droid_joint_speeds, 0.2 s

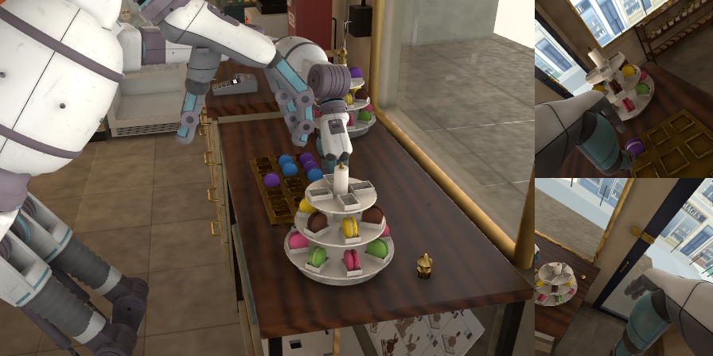R joints 56 80 23 114 87 -107 20, 503 -547 1302, -1 0 -100, 100 1 -1, 119, tips 21 -14 152, 30 130 154, 6 130 155. L joints 109 35 -86 101 93 -55 -18, 690 -53 939, 0 0 -100, -15 99 0, 23, tips 21 -27 153, 22 -88 155, 9 -54 92. Torso joints 427. Base. Camera 532 -1166 1563, 0 88 -47, 100 -2 -4

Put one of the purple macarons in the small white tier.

[0.00, 0.00, 0.00, 0.00, 0.00, 0.00, 0.00, 0.00, 0.000, 0.000, 0.000, 0.000, 0.000, 0.000, 0.000, 0.000, 0.000, 0.00, 0.00, 0.00, 0.00, 0.00, 0.00, 0.00, 0.81, 0.002, -0.007, 0.000, 0.000, 0.000, 0.000, 0.000, 0.000, 0.000, 0.000, 0.000, 0.000, 0.00]
